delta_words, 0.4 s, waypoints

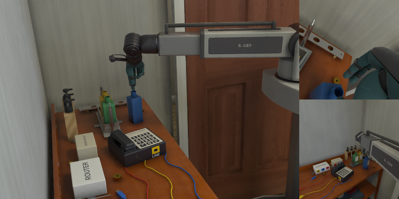R -105 492 1423, 1 100 0, -7 0 100, 34, tips 15 23 122, 23 72 123, 7 72 122, -8 31 78, -18 32 70. Base. Camera 666, -2 37 93, 100 7 0

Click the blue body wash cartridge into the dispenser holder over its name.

R down 10 close 1t500501500i500498500m500500500r500500499l500500500
